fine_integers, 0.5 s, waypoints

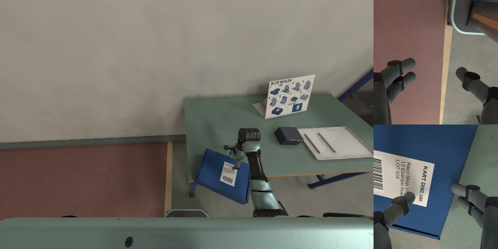R 404 -268 904, -10 2 -99, 98 -15 -10, 58, tips 0 -40 146, 12 31 145, -12 40 147. L -145 288 701, -24 0 -97, 0 -100 0, 60, tips 0 39 145, 12 -38 147, -12 -38 147. Base. Head 0 52. Camera 123 1 1596, 62 0 -78, 0 -100 0
40374,-26835,90414,-23258,-19904,944,5770,0,-3959,14570,1152,3053,14528,-1151,3991,14710,-14529,28762,70127,31182,-10,-3790,5963,0,3890,14529,1152,-3767,14676,-1151,-3800,14696,0,0,0,-3,8996

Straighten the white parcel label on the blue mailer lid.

40424,-27060,90702,-23236,-19881,1011,6059,0,-3925,14501,1152,3800,14736,-1152,3872,14703,-14465,28807,70120,31193,-8,-3807,5964,0,3932,14556,1152,-3793,14680,-1151,-3739,14645,10,-36,0,-22,8994
